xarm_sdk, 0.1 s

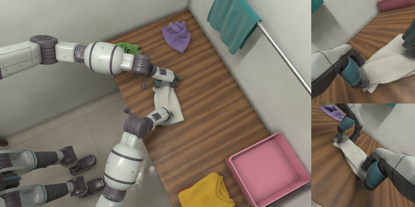R 641 -6 27, 6 1 -100, 99 13 6, 47, tips 21 24 153, 30 92 154, 6 91 154. L 758 158 28, 2 0 -100, -95 30 -2, 62, tips 21 -17 153, 31 -99 155, 6 -99 154. Base. Camera 499 -269 1148, 14 30 -94, 90 -43 0
right.set_servo_cartesian([641.5, -5.7, 26.5, 176.6, -0.1, 97.2])
right.set_gripper_position(334)
right.move_thumb(21.1, 24.5, 153.2)
right.move_index(30.3, 91.8, 154.2)
right.move_middle(5.7, 91.3, 154.4)
left.set_servo_cartesian([758.4, 158.1, 27.7, -179.0, 0.1, -107.5])
left.set_gripper_position(445)
left.move_thumb(20.7, -16.8, 153.2)
left.move_index(30.6, -99.4, 154.8)
left.move_middle(6.2, -99.4, 154.5)
base.move(0.0, 0.0, 0.0)

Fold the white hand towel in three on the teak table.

right.set_servo_cartesian([641.7, -6.2, 24.4, 177.0, -0.1, 97.2])
right.set_gripper_position(340)
right.move_thumb(21.2, 24.3, 153.2)
right.move_index(29.8, 92.1, 154.3)
right.move_middle(5.8, 91.5, 154.7)
left.set_servo_cartesian([758.2, 160.3, 23.2, -179.1, 0.0, -107.5])
left.set_gripper_position(449)
left.move_thumb(18.8, -16.5, 153.2)
left.move_index(29.7, -97.8, 154.9)
left.move_middle(6.0, -100.4, 154.9)
